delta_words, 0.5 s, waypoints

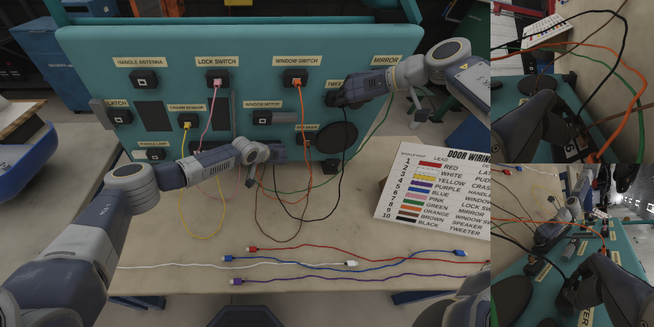R 299 331 551, -6 73 68, -99 2 -12, 3, tips 18 34 124, 16 59 126, 6 45 63, -10 43 56, -22 42 51. L 111 579 546, 2 72 70, -99 -7 9, 3, tips 16 -35 124, 16 -60 125, 7 -45 62, -10 -43 56, -22 -42 51. Base. Head 0 48. Camera 711, 0 74 67, 100 0 0

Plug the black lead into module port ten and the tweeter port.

R down 1 away 7 cw 1 close 3t500528488i506470486m500500500r500500500l500500500 L left 3 away 9 tipleft 2 close 3t499472488i506530485m500500500r500500500l500500500 B500500500 E501500
